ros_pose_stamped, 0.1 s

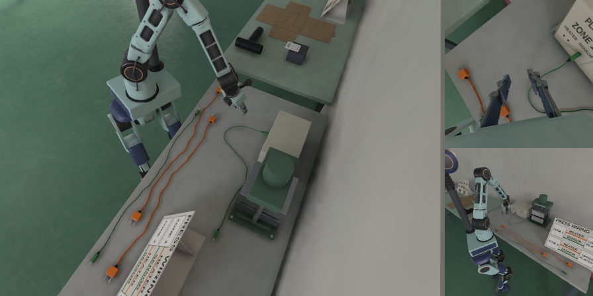R 331 351 109, -3 42 -91, 100 6 0, 47. Base. Camera 898 -310 1071, -38 38 -84, 64 77 6
pose: {position: {x: 0.3314, y: 0.3507, z: 0.1092}, orientation: {x: -0.668, y: -0.712, z: -0.148, w: 0.159}}
gripper: {position: 0.0468}
base: {forward: 0.0000, left: 0.0000, turn_left: 0.000}

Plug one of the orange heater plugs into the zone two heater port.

pose: {position: {x: 0.3054, y: 0.3449, z: 0.1115}, orientation: {x: -0.586, y: -0.781, z: -0.127, w: 0.176}}
base: {forward: -0.0001, left: 0.0000, turn_left: 0.000}
